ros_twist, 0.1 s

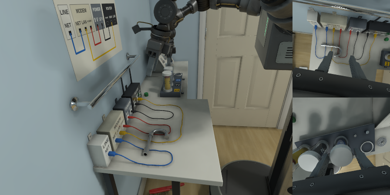R 619 -269 152, 0 0 -100, 19 -98 0, 69. L 516 301 313, 32 3 -95, 9 -100 0, 46. Camera 258 899 528, 39 -80 -45, -92 -39 -10

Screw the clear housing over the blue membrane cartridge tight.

right_twist: {linear: {x: 0.001, y: -0.003, z: 0.003}, angular: {x: -0.01, y: -0.01, z: 2.11}}
right_gripper: {position: 0.069}
left_twist: {linear: {x: 0.000, y: 0.000, z: 0.000}, angular: {x: 0.00, y: 0.00, z: 0.00}}
left_gripper: {position: 0.046}
